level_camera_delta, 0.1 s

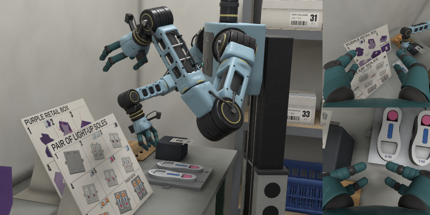R -15 518 1783, 47 88 -8, -16 0 -99, 34, tips 18 -25 109, 19 25 110, -19 25 110, -19 -25 110. L -118 138 1379, -48 57 66, 81 0 59, 85, tips 19 51 131, 19 -51 131, -19 -51 131, -19 51 131. Base. Camera 592, 1 19 98, 100 -3 0

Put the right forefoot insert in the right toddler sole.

R468500562501494502500t500500500i500500500m500500500r500499500 L500500500500500500501t500500500i500500500m500500500r500500500 B500500500
